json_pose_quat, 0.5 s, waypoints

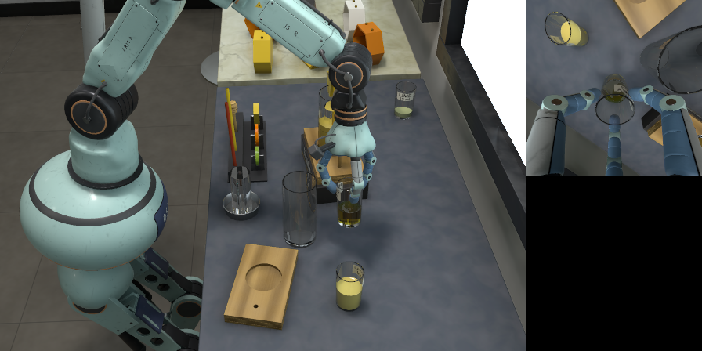R 473 -196 156, 2 -16 -99, -13 98 -16, 45, tips 0 -29 146, 27 15 146, -27 16 146. Base. Camera 306 -1176 997, 0 78 -63, 100 -3 -4
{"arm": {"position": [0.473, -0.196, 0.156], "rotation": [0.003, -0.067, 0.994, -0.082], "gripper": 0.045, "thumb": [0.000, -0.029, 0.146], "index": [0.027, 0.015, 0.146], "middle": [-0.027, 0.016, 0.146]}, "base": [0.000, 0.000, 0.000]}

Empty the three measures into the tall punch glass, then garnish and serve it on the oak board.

{"arm": {"position": [0.411, -0.223, 0.195], "rotation": [0.012, -0.070, 0.973, -0.220], "gripper": 0.030, "thumb": [0.000, -0.018, 0.142], "index": [0.013, 0.007, 0.141], "middle": [-0.013, 0.007, 0.140]}}
